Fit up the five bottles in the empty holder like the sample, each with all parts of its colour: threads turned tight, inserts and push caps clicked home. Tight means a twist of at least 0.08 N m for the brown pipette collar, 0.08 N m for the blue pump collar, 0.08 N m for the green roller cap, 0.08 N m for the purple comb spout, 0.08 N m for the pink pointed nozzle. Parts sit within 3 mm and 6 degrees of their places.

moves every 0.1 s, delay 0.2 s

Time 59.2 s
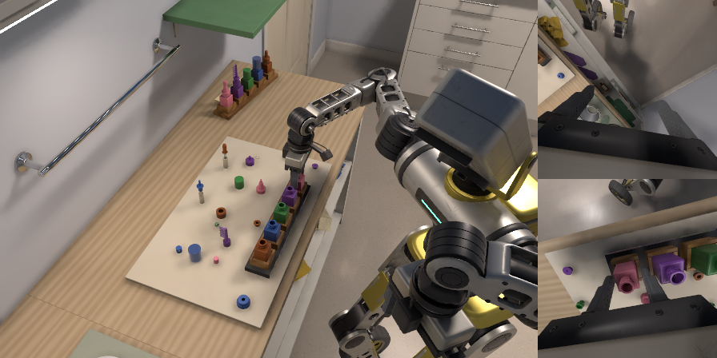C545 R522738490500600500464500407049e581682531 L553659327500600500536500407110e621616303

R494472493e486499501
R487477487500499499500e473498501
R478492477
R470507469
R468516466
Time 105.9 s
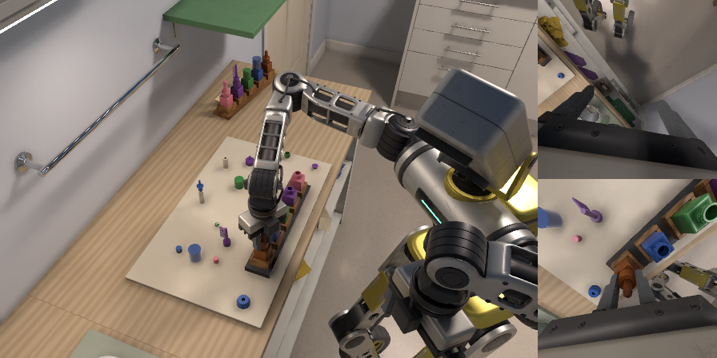C545 R498733427500600500580500561027e513664496 L553659327500600500536500407110e621616303

R500500500500500500514
hold
hold
hold
hold
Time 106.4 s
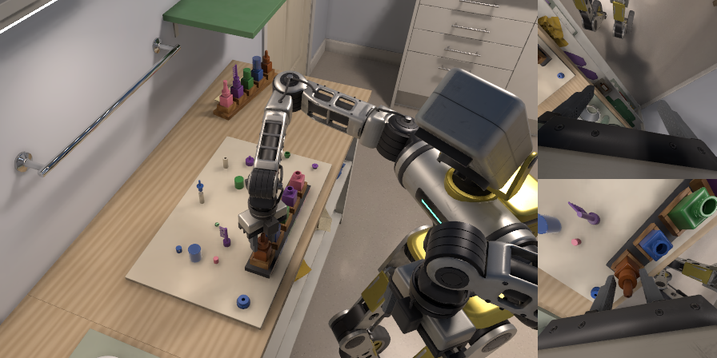C545 R498733427500600500581500558041e513664496 L553659327500600500536500407110e621616303

hold
R500491500
R500480500
R500471500
R499467502500500500480
R490470512
R480477523
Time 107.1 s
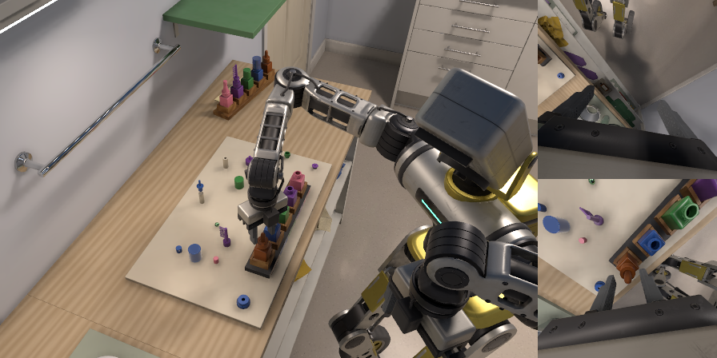C545 R498723427500600500581500558041e514662497 L553659327500600500536500407110e621616303

R472491533500499499500
R467502539e513504518
R465507542500499500500e511504514
R465508542e509504511
R465509541501499501500
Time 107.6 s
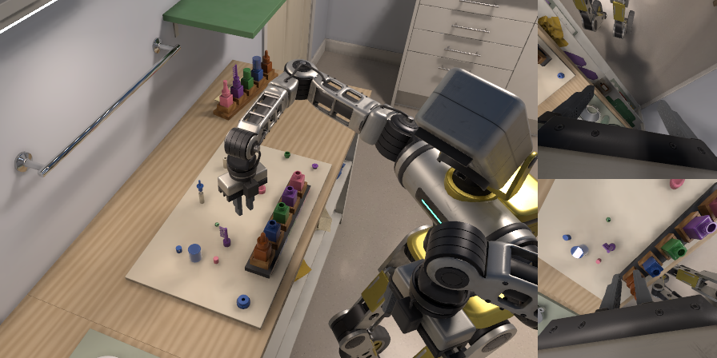C545 R484717443501600500581500559021e520661504 L553659327500600500536500407110e621616303

R464509541
R464509542500499500500
R465509541500499500500
R467509539
R470510535500499501500
